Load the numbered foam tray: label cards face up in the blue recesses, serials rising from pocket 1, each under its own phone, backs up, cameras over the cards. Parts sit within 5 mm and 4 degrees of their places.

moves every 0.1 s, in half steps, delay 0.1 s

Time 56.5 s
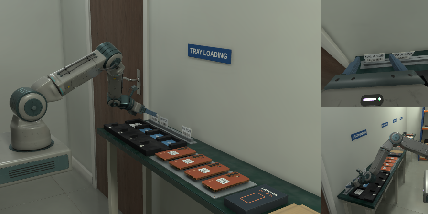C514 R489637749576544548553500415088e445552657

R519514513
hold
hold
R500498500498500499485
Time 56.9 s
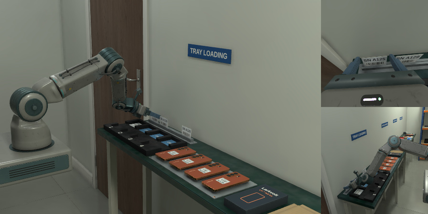C514 R492639751576544548553500415088e445554658

hold
R500500500500500500500
hold
hold
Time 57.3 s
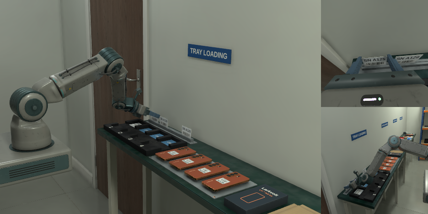C514 R492639751576544547553499415074e445554658

hold
R499472497499500502500
R499450496499500504500
R498452482491500514500
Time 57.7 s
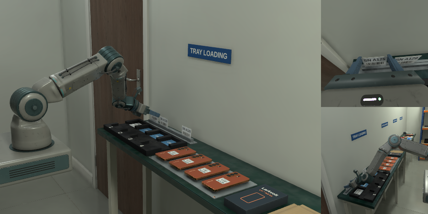C514 R492635751576545547553499415075e445553657

R497478467482500526500
R498494459480500533500
R494502457479500535500
R494506457477500534500
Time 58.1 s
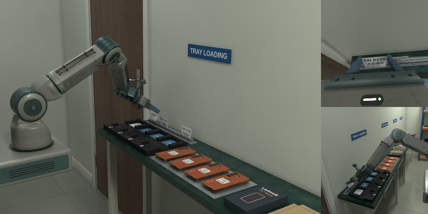C514 R491631743564566540553499415075e444541649

R493506459477500534500e516490467
R494504457479500535500
R493504455479500535500
R492504457477500534500
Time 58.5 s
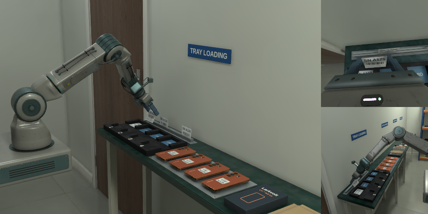C514 R490632734546584528553499415075e448539642

R490504458477500534500
R490504456479500535500
R491502454479500535500
R493506455477500534500
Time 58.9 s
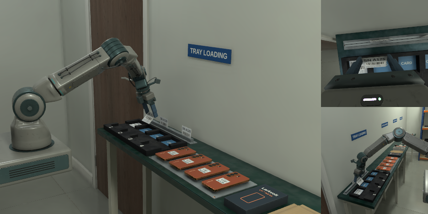C514 R488633726526595516553500415075e452543638

R491510459478498532500
R494524468485500524500
R497534480490500516500
R497526490
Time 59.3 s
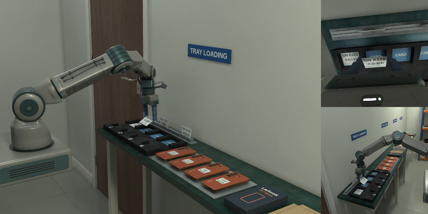C514 R487637718505600502554500416075e457552637

R499510497497500503500
hold
R500500500500500500500
hold
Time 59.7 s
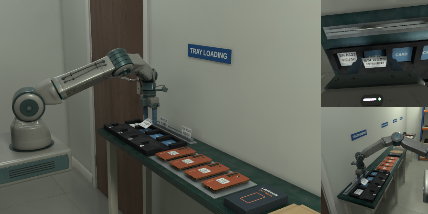C514 R487639718503600501554499416075e457553638

R500502500
R500514500503500497500
R500528500504500495500
R499530497
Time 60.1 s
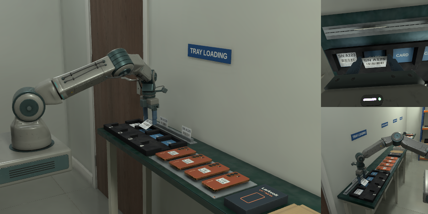C514 R487641718505600503554500416075e457553638

R498528499
R500516500501500498500
R500506500501500498507
hold
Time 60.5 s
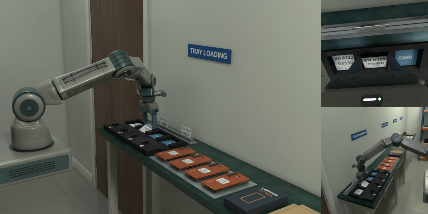C514 R487645718507600503554499416076e458554638

hold
hold
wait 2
R506480494503500497506
R516464486507500492500
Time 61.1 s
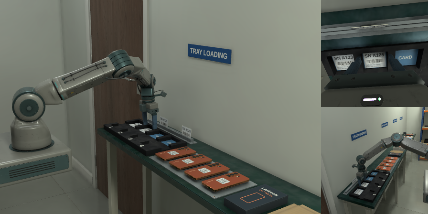C514 R487645718507600503554499416082e458553637

R530466475513500481500
R542484466516502474500
R546494461519500471500
R546494461520500469500
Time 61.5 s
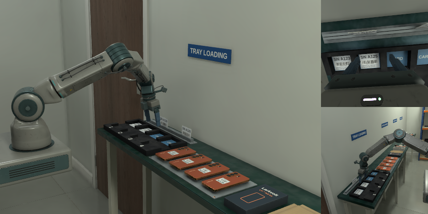C514 R492640713519598511553499415088e457546630

R546492461520500469500e486456463
R546492461520500469500
R546492461520500469500
R545490459519500471500
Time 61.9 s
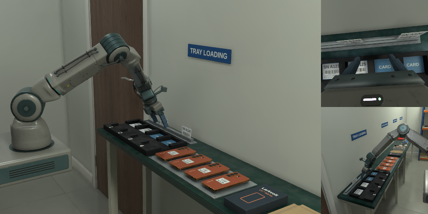C514 R502638705540588525553499415088e454536622

R544492461519500471500
R545492459519500471500
R544490461520500469500
R546488461520500469500
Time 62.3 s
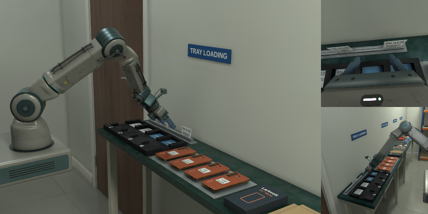C514 R511637696557574536554499416088e453532616

R545486463520500469500
R543486464520500469500
R537488469518500473500
R528490474514498478500
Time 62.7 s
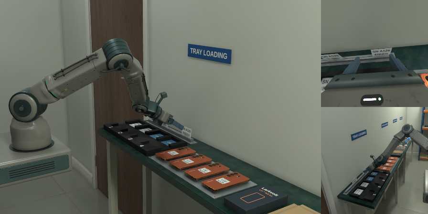C514 R521634687573552545553499415088e462545596

R516492485509500486500
R506496494504500495500
hold
hold
